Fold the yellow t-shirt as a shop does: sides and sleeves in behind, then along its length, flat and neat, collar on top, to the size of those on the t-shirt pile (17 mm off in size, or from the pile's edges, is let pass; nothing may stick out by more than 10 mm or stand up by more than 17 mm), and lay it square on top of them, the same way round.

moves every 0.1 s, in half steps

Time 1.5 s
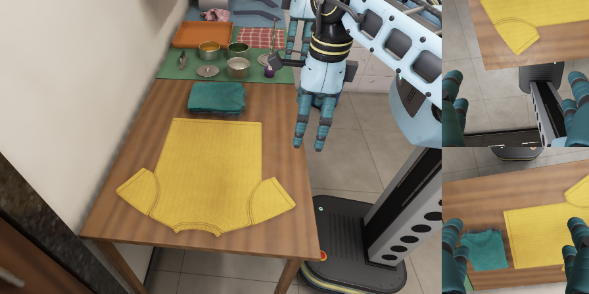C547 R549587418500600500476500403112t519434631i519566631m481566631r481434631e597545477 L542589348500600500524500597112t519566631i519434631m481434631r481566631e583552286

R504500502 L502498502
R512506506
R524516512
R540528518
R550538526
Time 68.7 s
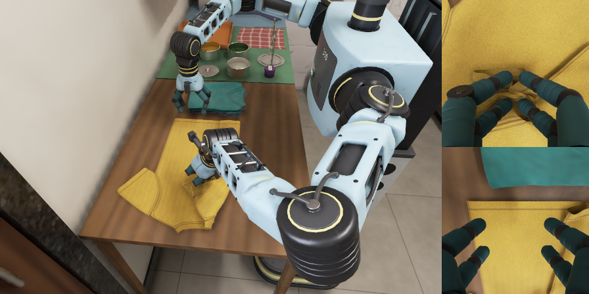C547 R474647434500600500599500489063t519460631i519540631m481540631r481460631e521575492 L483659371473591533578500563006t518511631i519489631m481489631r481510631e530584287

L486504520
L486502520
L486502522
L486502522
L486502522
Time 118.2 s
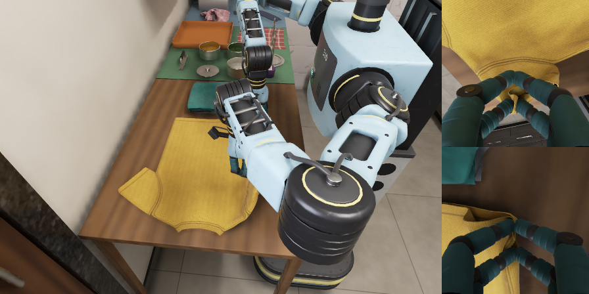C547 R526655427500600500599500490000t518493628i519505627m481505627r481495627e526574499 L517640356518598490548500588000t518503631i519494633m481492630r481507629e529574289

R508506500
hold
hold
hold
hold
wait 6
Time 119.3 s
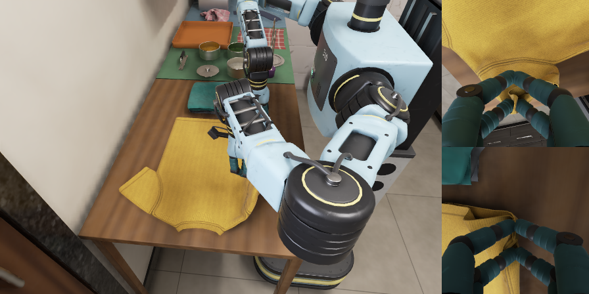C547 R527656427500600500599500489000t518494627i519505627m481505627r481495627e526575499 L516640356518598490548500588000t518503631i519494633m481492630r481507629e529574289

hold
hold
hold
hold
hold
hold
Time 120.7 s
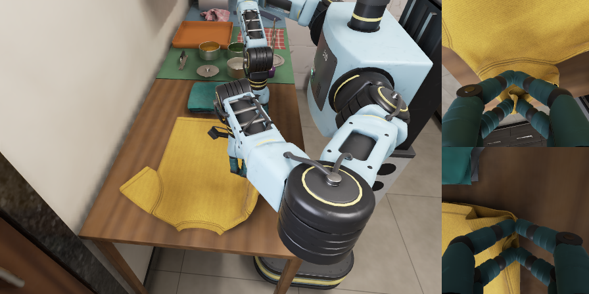C547 R527655427500600500599500489000t518494627i519505627m481505627r481495627e526575499 L516640356518598490548500588000t518503631i519494633m481492630r481507629e529574289

hold
hold
hold
hold
hold
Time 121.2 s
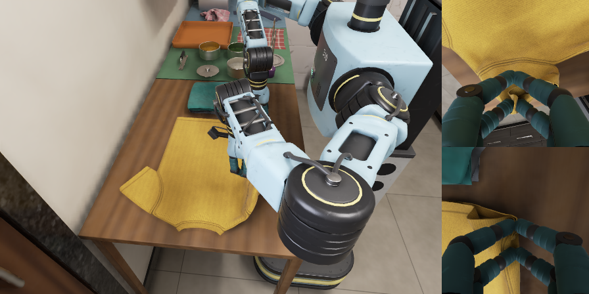C547 R527655427500600500599500490000t518494627i519505628m481505627r481495627e526575499 L516640356518598490548500588000t518503631i519494633m481492630r481507629e529574289

hold
hold
Rt500519489
hold
hold
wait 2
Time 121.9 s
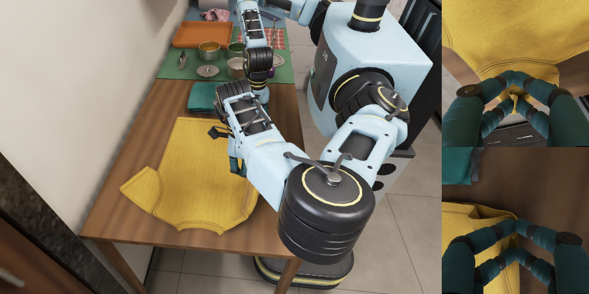C547 R527655427500600500599500489000t518494627i519506628m481505627r481495627e526575499 L516640356518598490548500588000t518503631i519494633m481492630r481507629e529574289

hold
hold
hold
hold
hold
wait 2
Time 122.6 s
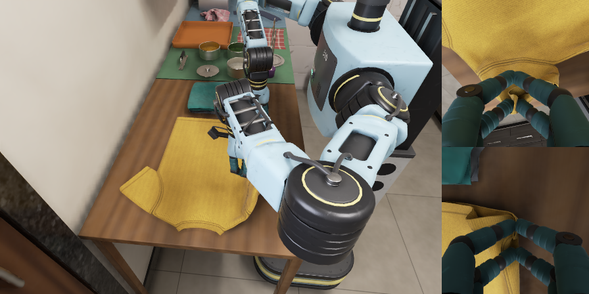C547 R527656427500600500599500489000t518494627i519505628m481505627r481495627e526575499 L516640356518598490548500588000t518503631i519494633m481492630r481507629e529574289

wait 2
R500498502 L500496502502500502500
R496496502 L496494502
R492494502500500498500 L490488504502500506500
R488494502498500496500 L484484504504502508500
R484492502498500494500 L478480504504502510500
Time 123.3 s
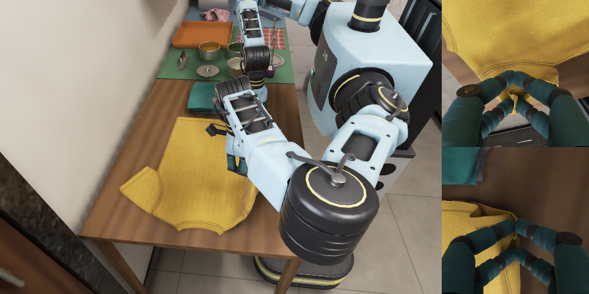C547 R525655427502600500599498490000t518494627i519505628m481505627r481495627e526575499 L514638356515599492548500588000t518503631i519494633m481492630r481507629e530574289

R480492504498500492500 L474478504506502510500
R480490504500500490500 L470478504506502512500
R478492504500500490500 L466480506508504514500
R478494504498500490500 L464484506508504514500
R478496502498500488500 L464486506508504514500
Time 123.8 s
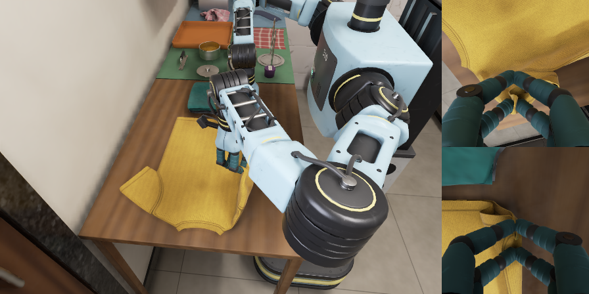C547 R520653428510600499599490490000t518494627i519505628m481505627r481495627e527575501 L506634357506600497550500586000t518503631i519494633m481492630r481507629e531573288

R480496504498500488500 L466490504508504514500
R482498504498500488500 L466494504508504514500
R484500504498500488500 L466500504508504514500
R484502502498500486500 L466504504508504514500
R486504502500500486500 L466508504506504512500
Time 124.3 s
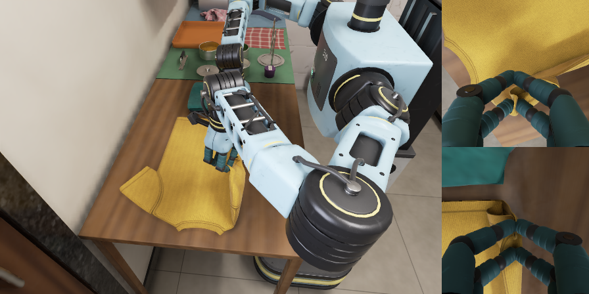C547 R516653428520598497597480490000t518494627i519505628m481505627r481495627e526577500 L498633358496600503553500585000t518503631i519494633m481492630r481507629e532574287

R486504502500500486500 L466512504506504512500e498500502
R488506504498500488500 L468514504506504512500
R488506504498500488500 L470516504508504512500
R490506504498500486500 L470516504508502512500
R488506504498500486500 L470518504508502510500
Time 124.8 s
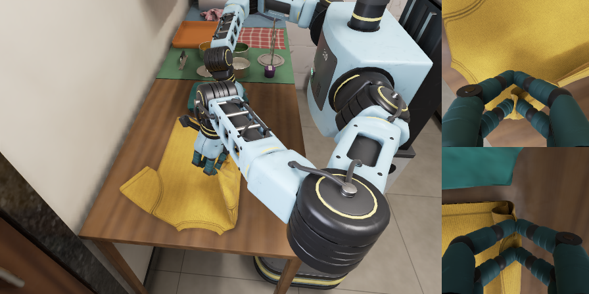C547 R513654429530595497595469490000t518494627i519505628m481505627r481495627e525580499 L490637359488599508555500583000t518503631i519494633m481492630r481507629e532575287

R490508502498500486500e492506488 L470518502506504510500
R490506502498500488500e492506488 L470520502506504510500
R490506504500500488500 L472520504506504510500
R490506504500500488500 L472522504506504508500
R492508502498500488500 L474524504504504508500
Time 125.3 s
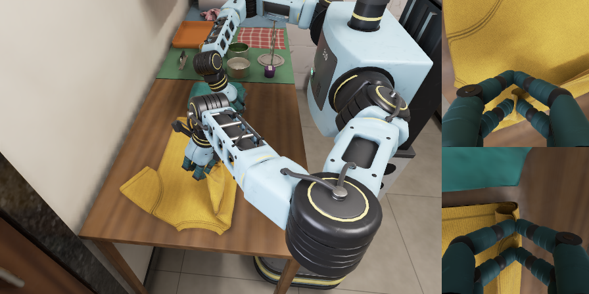C547 R511656429540592496591460490000t518494627i519505628m481505627r481495627e523582497 L483642360482598513558500582000t518503631i519494633m481492630r481507629e531577287

R492508502498500490500 L474524502504504508500
R492506502498500490500 L476526502504504506500
R492506502500500490500 L476528502504504506500
R492508502500500490500 L478530502504504506500
R492508502500500490500 L478530502
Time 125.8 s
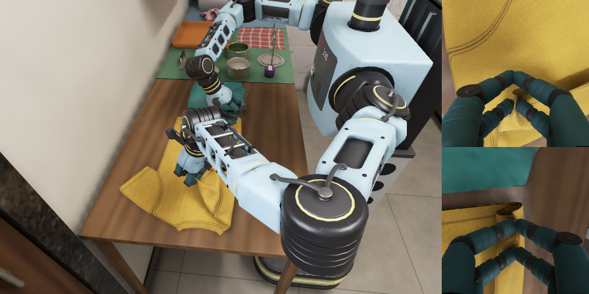C547 R509658430547588495587452491000t518494627i519505628m481505627r481495627e522585494 L477648360479596516560500580000t518503631i519494633m481492630r481507629e530579288

R494508502498500492500 L480530502502504504500
R496506502498500494500 L482528502
R496506502498500494500 L486524502502502504500
R498506502 L488520500
R498504502500500496500 L492516500502502502500
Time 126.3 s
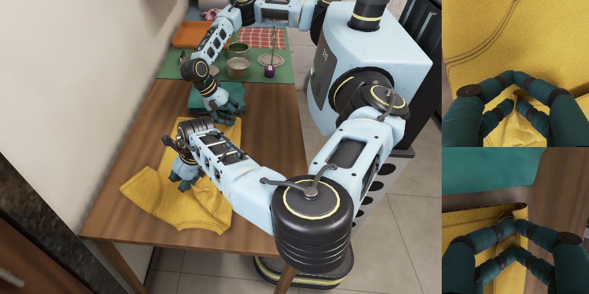C547 R507659430552585494585448491000t518494627i519505628m481505627r481495627e521588493 L473654360477596518561500579000t518503631i519494633m481492630r481507629e528581289

L496512500
hold
R502500502
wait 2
R502500500500500504500 L500500502
R500502500500500508500 L500504502498500500500
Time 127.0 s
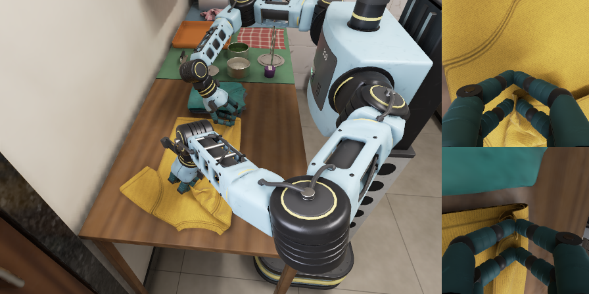C547 R507659430552585494585448491000t518494627i519505628m481505627r481495627e521588492 L473655360477596518562500579000t518503631i519494633m481492630r481507629e527581290

R500504502502500516500 L498510502498500498500
R500508502502500524500 L498514502e488496510
R500508502504500532500e510476518 L496516502498500496500
R500508500504500536500e510474518 L496516502496500496500
R502508502504500538500e510472516 L496516502496500496500
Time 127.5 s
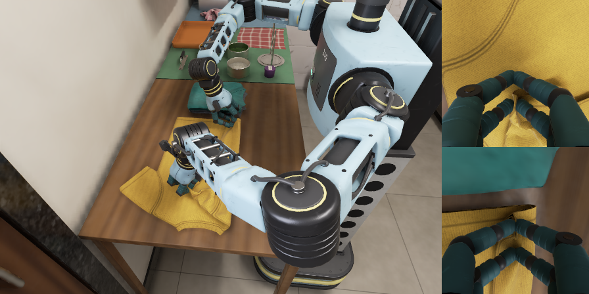C547 R506661430535593496593464490000t518494627i519506628m481505627r481495627e522584495 L472659361479596517562499579000t518503631i519494633m481492630r481507629e525581292

R502508502504500538500 L498516502496502496500
R504506500502500534500 L498514502
R504504500502500530500 L500512502496500498500
R504502500502500524500 L500508502
R504502500502500518500 L500504500498500498500t500474482i500542466r500466475
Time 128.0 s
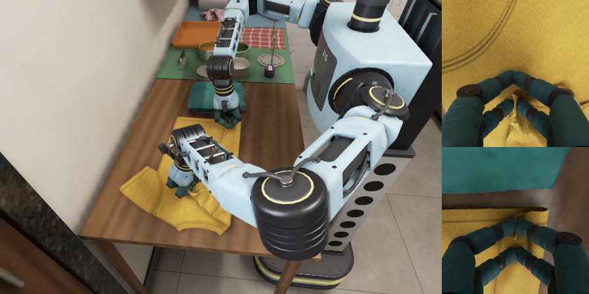C547 R506663430511599499599489490000t518494627i519505628m481505627r481495627e524580498 L471662361482597514562500579000t518503631i519494633m481492630r481507629e522582294

Rt500513494i500478486m500479488r500521488 L500502500t500482488i500532476m500528482r500473483
Rt500501500i500494497m500495498r500505498 Lt500498497i500511492m500510495r500491496
Rt500493504i500507503m500507504r500492504 Lt500509500i500494498m500496501r500505501
Rt500491504i500509503m500509504r500491504 Lt500509500i500491499m500494501r500507501
Rt500492503i500509503 Lm500493501r500508502
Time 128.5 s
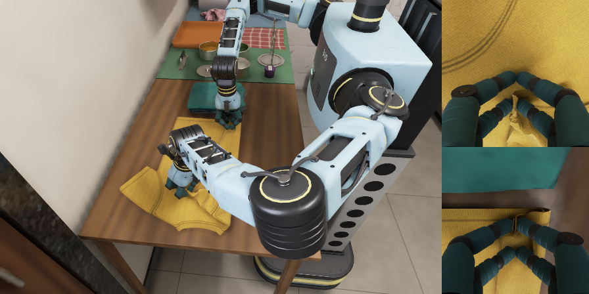C547 R506663430507600499599493490005t518489630i519510630m481509630r481491630e524580498 L471662361483597514562500578002t518510630i519492631m481490630r481510630e522582294

Rt500496501i500505501m500505501 Lm500495501
Rt500499500 Lm500498500r500502500
Rt500498500i500503500m500504500r500496500 Lt500504500i500496500m500497500r500503500
hold
hold
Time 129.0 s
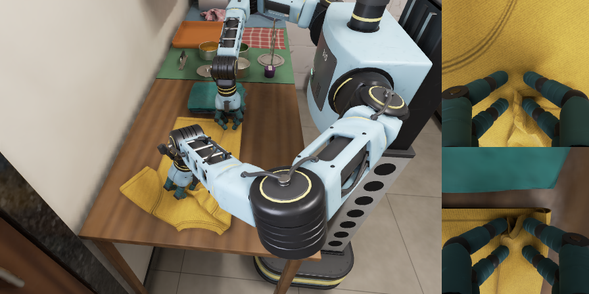C547 R506663430507600499599493490017t518483632i519517631m481516631r481484631e524580498 L471662361482597514562500578017t518517631i519483631m481483631r481517631e522582294

hold
Rt500497500i500503500m500504500r500496500 Lt500503500i500496500m500497500r500503500
Ri500503500 Li500497500m500497500r500503500
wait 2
Rt500496500i500504500m500503500r500497500 Lt500503500i500496500m500496500r500504500
Rm500503500r500497500
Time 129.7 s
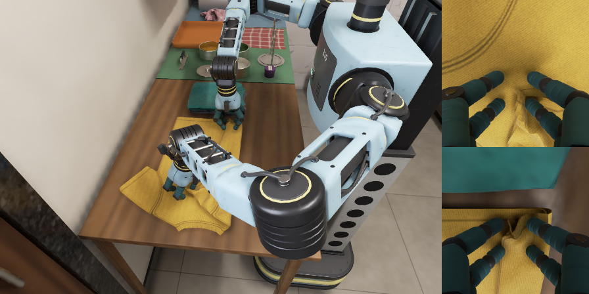C547 R506663430507600499599493490026t518479632i519521631m481521631r481479631e524580498 L471662361482597514562500578026t518521631i519479631m481479631r481521631e522582294

Li500497500
hold
Rt500498500i500503500m500503500r500497500 Lt500503500i500498500m500497500r500503500
Ri500502500 Li500498500m500498500
Rr500498500
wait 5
L502498502
R500492500500500502500 L502492502
R498484500 L500484502498500498500
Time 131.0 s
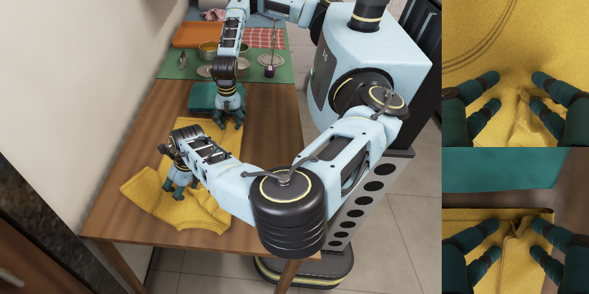C547 R506663430507600499599493490033t518475632i519525631m481525631r481475631e524580498 L471662361482597514562500578034t518525631i519475631m481475631r481525631e522582294

R496476498 L498476504496500496500
R496472498500500502500 L496472504496500496500
R494468498500500504500 L494468506496500494500
R494464496 L492466504496500494500
R492460494502500504500 L492464504494500494500
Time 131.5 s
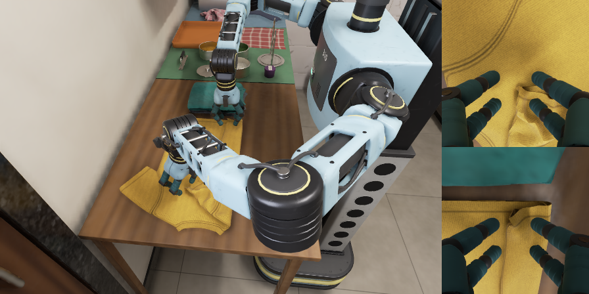C547 R505657429505600499599495490033t518475632i519525631m481525631r481475631e525577498 L470656361486598512562500578034t518525631i519475631m481475631r481525631e521580296

R492458496502500504500 L492462506494500494500
R492460496e502476498 L492462504494500494500
R494460496500500504500 L494462504496500494500
R494464496500500504500 L494466504496500494500
R494466496500500504500 L496470506496500496500
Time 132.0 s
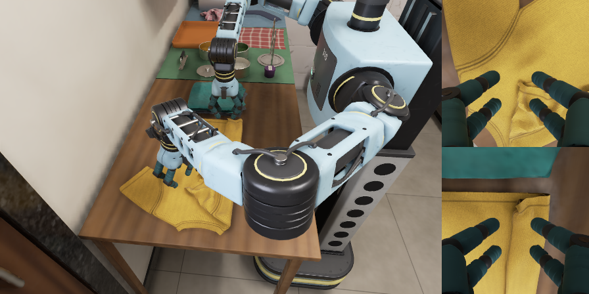C547 R503648428502600500599498490033t518475632i519525631m481525631r481475631e525572498 L468648362491599508562499578034t518525631i519475631m481475631r481525631e518577299

R496470496500500504500 L496472504496500496500
R496474498 L496476504496500496500
hold
L500492502
R502498500
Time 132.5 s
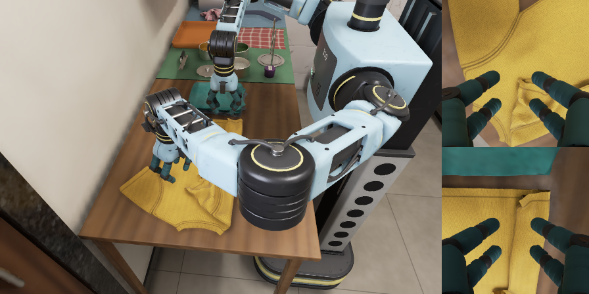C547 R502644428500600500599500490033t518475632i519525631m481525631r481475631e526570498 L467644363493600506562500578034t518525631i519475631m481475631r481525631e517575300

hold
hold
L508502498t500496500i500504500m500504500r500496500
L518506494498500498500t500493498i500511497m500511497r500489497
L530512490496500496500t500496500i500503500m500503500r500496500e506496494
L540516488494500494500t500492498i500514496m500514496r500486496
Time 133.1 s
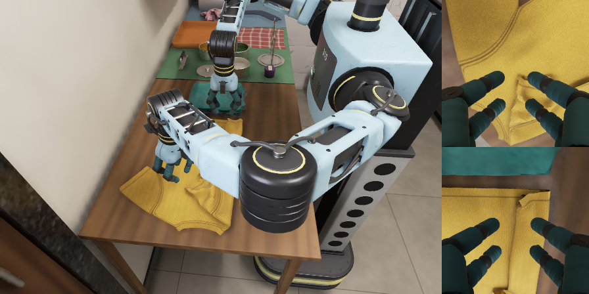C547 R502644427500600500599500490033t518475632i519525631m481525631r481475631e526570498 L469645362494600505562500578022t518520630i519482630m481482630r481519630e518575299

L548518486494500492500t500502501i500499501m500499501r500501501
L554522484494500492500t500502501i500497501m500497501r500503501
L552524484496500494500
L548524486496500496500
L542524488498500496500
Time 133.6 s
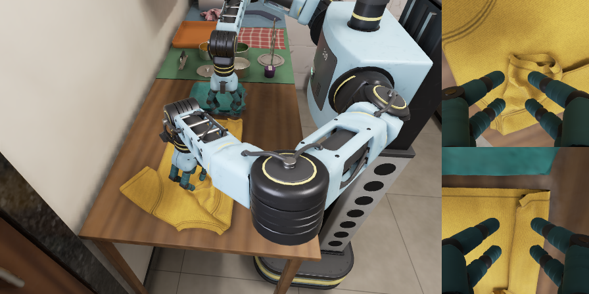C547 R502644427500600500599500490033t518475632i519525631m481525631r481475631e526570498 L480650358498600501562500578025t518521631i519480631m481480631r481520631e521576296

L534524490
L528524492
L522526494
L516528496
L512530498
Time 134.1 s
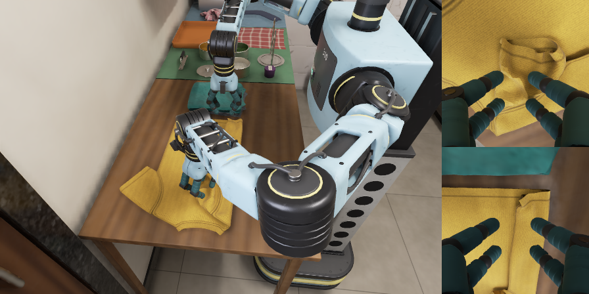C547 R502644427500600500599500490033t518475632i519525631m481525631r481475631e526570498 L485656357500600501562500578026t518521631i519479631m481479631r481521631e523579293

L506528500
L502526502
L500520502
L500514500
L502508500
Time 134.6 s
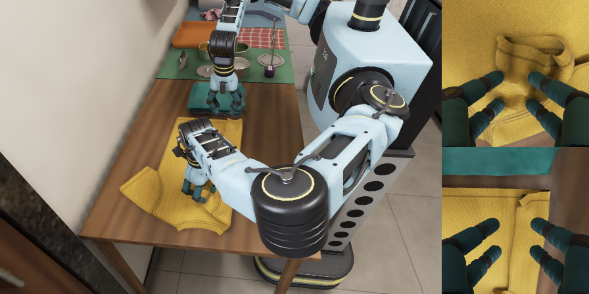C547 R502644427500600500599500490033t518475632i519525631m481525631r481475631e526570498 L485661357500600501562500578026t518521631i519479631m481479631r481521631e522581294

hold
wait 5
L502500502
L502502502
L502504500
L502504500
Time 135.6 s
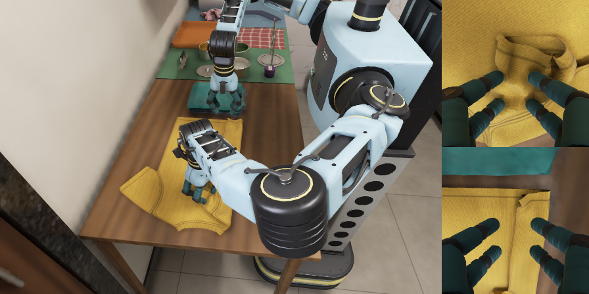C547 R502644427500600500599500490033t518475632i519525631m481525631r481475631e526570498 L486663357500600501562500578026t518521631i519479631m481479631r481521631e522581294

hold
L502502500
L500504500
hold
L502504502
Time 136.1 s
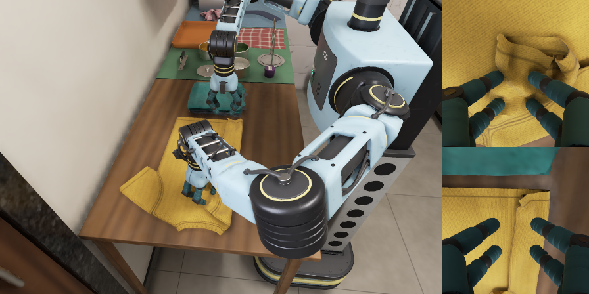C547 R502644427500600500599500490033t518475632i519525631m481525631r481475631e526570498 L485663356500600501562500578026t518521631i519479631m481479631r481521631e522581294

hold
L502502502
hold
Lr500501500
hold
Lm500499500
L502500500
L502498500t500495500i500505500m500505500r500497501
L502494500498500500500r500496500
L502486500t500495500
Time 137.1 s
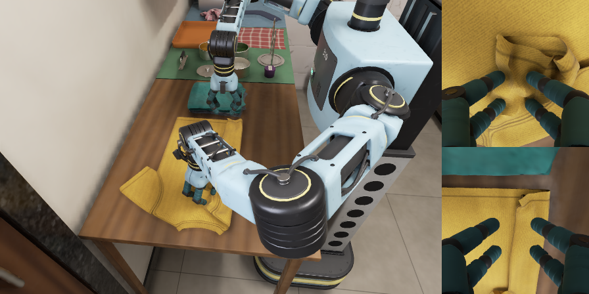C547 R502644427500600500599500490033t518475632i519525631m481525631r481475631e526570498 L485664356500600500562500578020t518518631i519482631m481482631r481519631e522581294

L502476502498498500500t500496500i500504500m500504500r500495500
L502468504t500490496i500515494m500515494r500484494
L502464508t500481491i500529485m500529485r500471485
L502464512t500479489i500532481m500532481r500468481
L500472518t500506503i500491504m500492504r500508504
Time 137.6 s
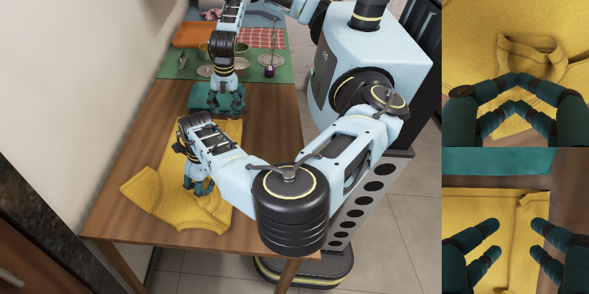C547 R502643427500600500599500490033t518475632i519525631m481525631r481475631e526570498 L485657357500600500561500579000t518507627i519497626m481495627r481505627e522580294

L500484516
L502492510
hold
hold
L504498506
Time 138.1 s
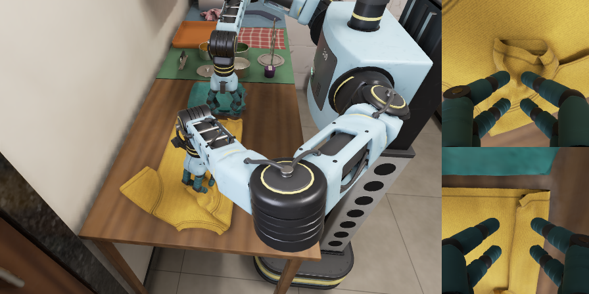C547 R502644427500600500599500490033t518475632i519525631m481525631r481475631e526570498 L485655359500600500561500579011t518514631i519486631m481487631r481514631e521579295

L504498514
L506498522
L506498526
L508500526
L506502522
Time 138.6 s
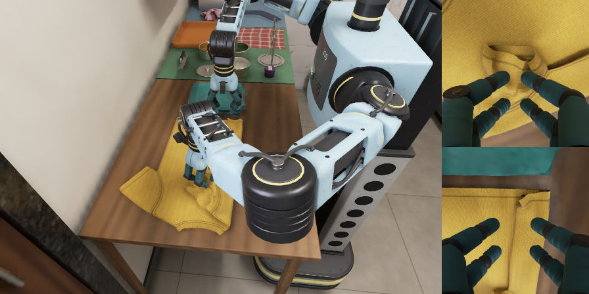C547 R502644427500600500599500490033t518475632i519525631m481525631r481475631e526570498 L486655364500600499561500579011t518514631i519486631m481486631r481514631e519579298

L506508516
L504512510
L504516508
L504520508
L506524512
